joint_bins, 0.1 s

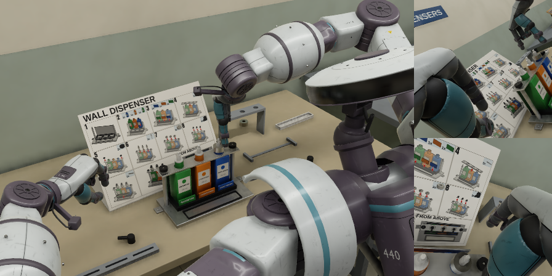R joints 147 23 -98 121 76 -98 117, 624 54 1010, 0 0 -100, 93 -36 0, 74, tips 22 -5 153, 22 125 154, 9 55 93. L joints 120 116 -87 125 154 -38 -69, 505 452 1013, 42 -41 -81, -58 57 -59, 4, tips 21 -41 153, 24 -76 155, 8 -54 93. Torso joints 315. Base. Camera -383 575 1671, 77 -36 -52, -43 -90 -2

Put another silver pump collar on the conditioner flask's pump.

128 141 127 132 123 138 109 128 128 130 128 128 125 128 128 128 128 128 128 128 128 128 128 128 9 128 128 128 128 128 128 128 128 128 128 128 128 128
